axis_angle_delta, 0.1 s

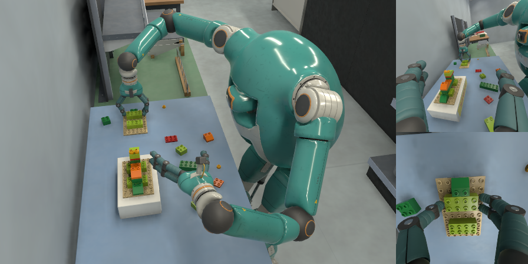R 417 -387 33, 0 -2 -100, -96 28 0, 65, tips 0 -42 145, 12 40 147, -12 40 146. L 445 163 244, -5 -100 -7, -97 6 -24, 126, tips 0 75 145, 12 -74 147, -12 -74 147. Base. Camera 717 828 907, -34 -70 -63, -90 44 0

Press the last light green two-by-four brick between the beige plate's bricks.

right position: -0.1 0.7 2.2; rotation: -0.11 -0.23 0.97 1.0; gripper: 7.5; thumb: 0.0 -0.5 0.0; index: 0.0 0.5 0.0; middle: 0.0 0.5 0.0
left position: 0.0 0.0 0.0
base: 0.0 0.0 0.0
